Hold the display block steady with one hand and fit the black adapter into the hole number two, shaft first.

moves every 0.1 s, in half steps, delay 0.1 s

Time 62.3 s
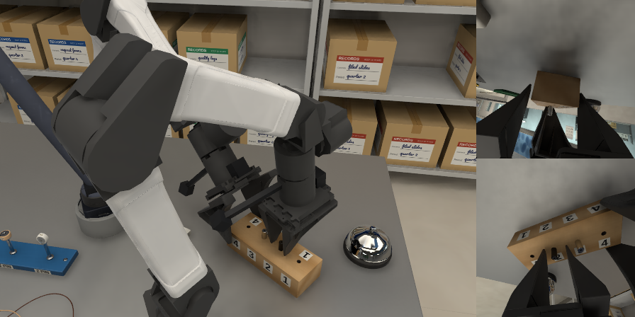C533 R516622368514598513445496584032 L502625379550569447572500569075

R501482496 L489490511
R500464494 L480480520
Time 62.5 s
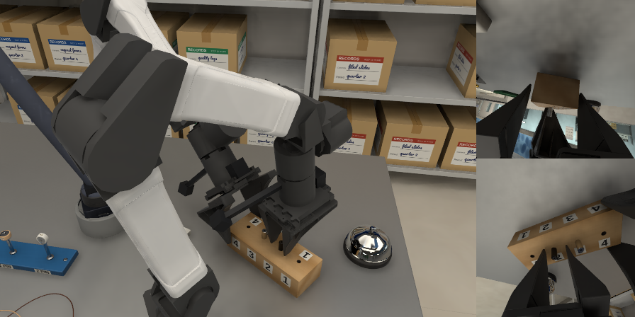C533 R516622367514598513445497584032 L501626380550569448572500569075

R490456482 L471472536
R471456455 L459466558
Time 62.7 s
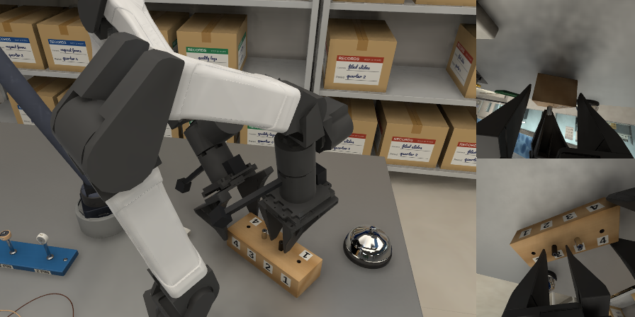C533 R516618367514598513445497584032 L499624382550569448572500569075

R456466434 L455466574
R450480428 L460472584500500500500
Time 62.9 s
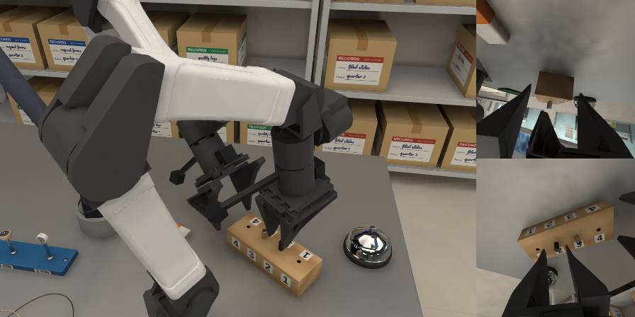C533 R514615364514598513445497584032 L496621386551568447572500569075

R454490438 L467480574
R469496458 L476486555
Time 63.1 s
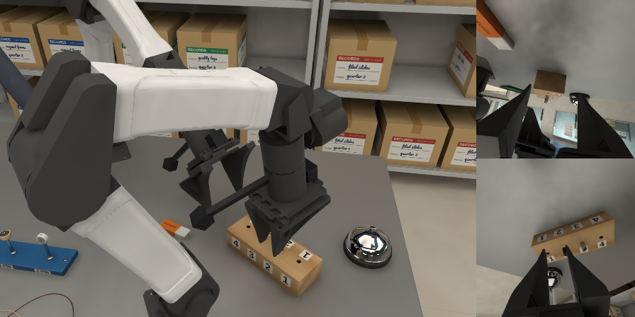C533 R508612356514598512445498584032 L492618396551568447572500570075

R481498476 L485492533
hold
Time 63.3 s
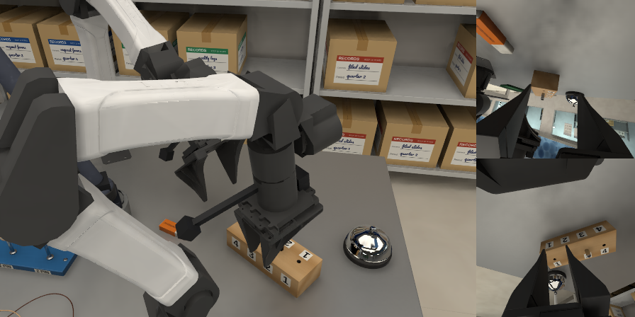C533 R506612352514598512445498584032 L490616400551568447572500570075

hold
L497500503
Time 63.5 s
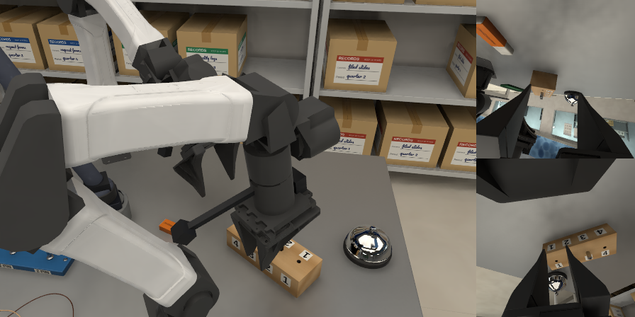C533 R505612352514598512445498584032 L489616401551568447571500570075

hold
hold
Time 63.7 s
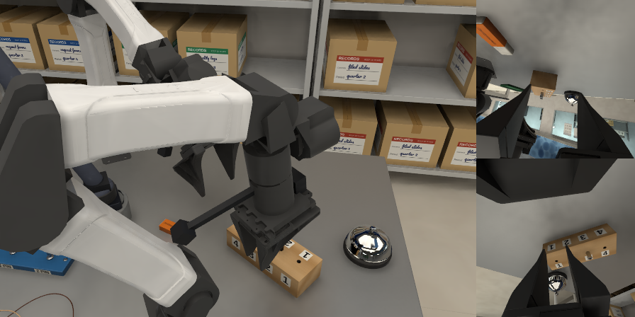C533 R505612352515598512445498584032 L489616401551568447571500570075

hold
hold
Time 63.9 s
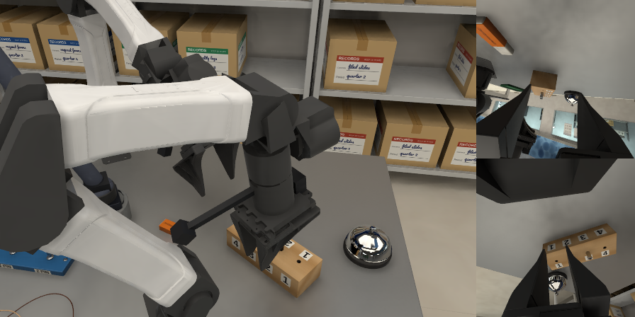C533 R505612352515598512445498584032 L489616401551568447571500570075

hold
hold
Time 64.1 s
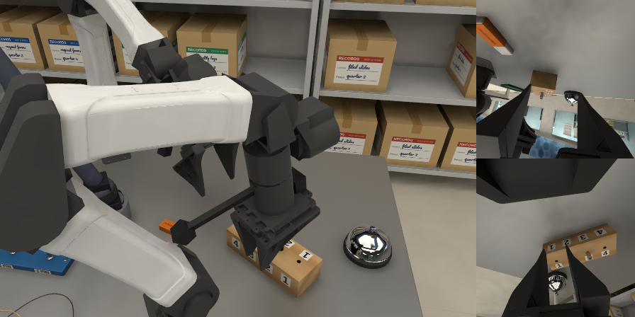C533 R505612352515598512445498584032 L489616401551568447571500570075

hold
hold
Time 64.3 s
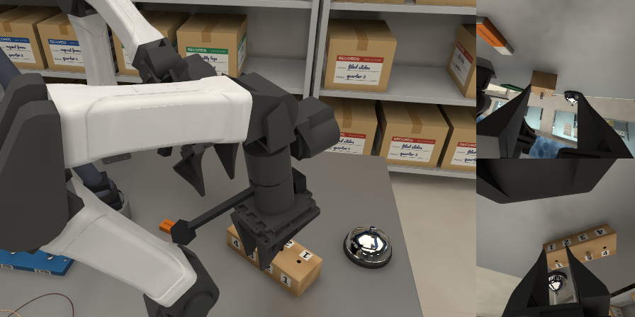C533 R505612352515598512445498584032 L489616401551568447571500570075

done
